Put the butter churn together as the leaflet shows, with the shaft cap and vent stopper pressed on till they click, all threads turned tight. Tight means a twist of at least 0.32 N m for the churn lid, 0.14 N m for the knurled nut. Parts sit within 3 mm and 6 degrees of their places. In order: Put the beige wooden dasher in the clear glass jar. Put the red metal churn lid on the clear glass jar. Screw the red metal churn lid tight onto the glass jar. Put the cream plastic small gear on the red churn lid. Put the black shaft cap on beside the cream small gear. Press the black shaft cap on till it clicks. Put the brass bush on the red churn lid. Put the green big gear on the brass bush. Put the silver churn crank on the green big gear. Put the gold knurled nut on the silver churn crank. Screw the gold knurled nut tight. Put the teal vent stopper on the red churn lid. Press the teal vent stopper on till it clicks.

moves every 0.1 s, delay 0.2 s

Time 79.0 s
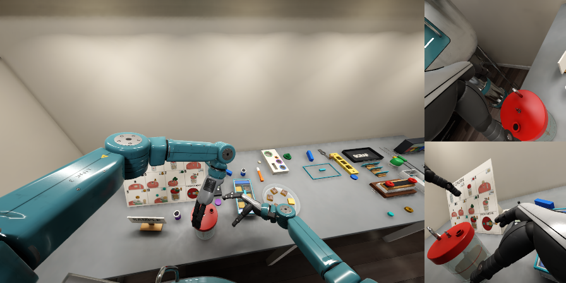C540 R519658321411538475473500596096t515488623i524606624m507606625e581611247 L493633312494600495537507593096t516525616i521381616m504381617e449563311 E508540

R524499491499505494500t500514501i500488501m500487500 L499500498499487498500
R533499487498506491500t500512500i500486500m500487500 L499501498498482498500
R542499484498507488500t500509500i500488500m500487500 L498501497497477497500
R547498482498508486500t500509500i500489500m500488500 L498501496498473496500e468504498
R549497482498509486500i500499500 L497501496498472496500e465503497
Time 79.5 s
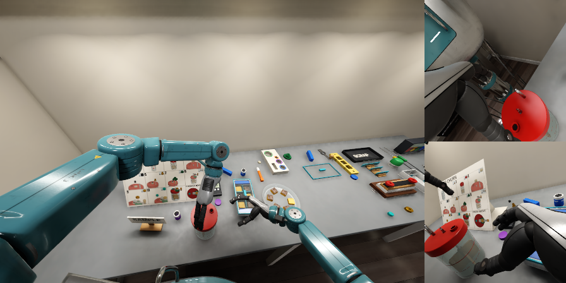C540 R531658317414548481481505598074t515503624i523591625m506592625e595608236 L493633311498600492516509598096t516525616i521381616m504381617e440565311 E508540

R549498482498509486500t500506500i500497500m500499500 L497501496497472496500e465505494
R549498482498509486500t500501500i500498500m500499500 L497501496497472496500e463507491
R549498482498509486500t500506500i500491500m500493500 L497501497497472496500e463505489
R549499482497509486500t500510500i500488500m500489500 L497501496497472497500
R549499485497509486500t500508500i500497500m500497500 L498500496497472496500
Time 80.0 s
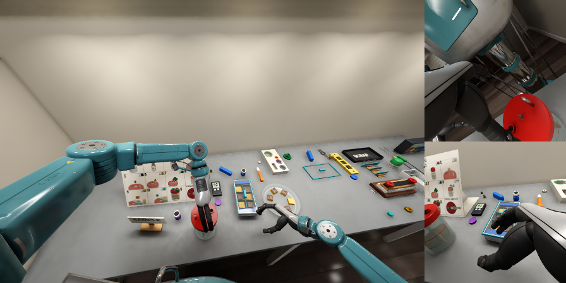C540 R558658307428569492500511599058t515511624i523584625m506583625e615594222 L492633309510599490465513593096t516525616i521381616m504381617e421568307 E508540

R549499491498508486500t500499500i500499500m500499500 L498501495497472496500
R549500497498508486500t500502500i500497500m500498500 L497502495497472496500
R549501505498508487500t500505500 L497501495498472496500e468499482
R549502511498508487500t501514498i500493499m500494499 L498501495498472496500
R549503514498508487500t500501500i501500500m500500501 L498501496497472496500
